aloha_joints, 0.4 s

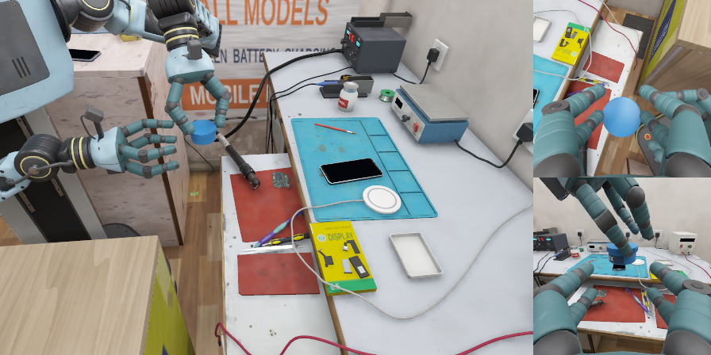R joints 1 8 -54 121 -3 -26 98, 387 162 251, 61 79 -2, 79 -61 0, 66, tips 19 -41 131, 19 41 132, -19 41 132, -19 -41 131. L joints 30 60 -13 138 -111 91 -64, 439 209 299, 52 -26 -82, -45 -89 0, 39, tips 19 28 131, 19 -28 131, -19 -31 131, -19 31 131. Torso joints 640. Camera 835 -124 637, -43 59 -68, 78 62 4
[0.523, 1.055, -0.228, 2.416, -1.938, 1.587, -1.109, 0.35, 0.019, 0.028, 0.131, 0.019, -0.028, 0.131, -0.019, -0.031, 0.131, -0.019, 0.031, 0.131, 0.012, 0.143, -0.938, 2.116, -0.053, -0.458, 1.712, 0.59, 0.019, -0.041, 0.131, 0.019, 0.041, 0.132, -0.019, 0.041, 0.132, -0.019, -0.041, 0.131, 0.640]

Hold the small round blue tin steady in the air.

[0.522, 1.056, -0.227, 2.416, -1.937, 1.586, -1.110, 0.35, 0.019, 0.028, 0.131, 0.019, -0.028, 0.131, -0.019, -0.005, 0.123, -0.019, 0.005, 0.123, 0.070, 0.064, -0.941, 2.009, -0.046, -0.449, 1.706, 0.56, 0.019, -0.039, 0.131, 0.019, 0.039, 0.131, -0.019, 0.039, 0.131, -0.019, -0.039, 0.131, 0.640]
